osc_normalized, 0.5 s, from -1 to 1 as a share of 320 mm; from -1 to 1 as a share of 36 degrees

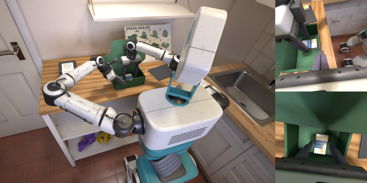R 541 56 47, -1 0 -100, 7 -100 0, 76. L 470 124 58, 4 -62 -79, -100 -7 0, 3. Base. Camera -276 339 767, 65 -29 -71, -32 -94 9

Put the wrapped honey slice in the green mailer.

[0.032, -0.180, 0.196, 0.016, -0.076, 0.057, -0.18, 0.000, 0.000, 0.000, 0.000, 0.000, 0.000, 1.00, 0.000, 0.000, 0.000]
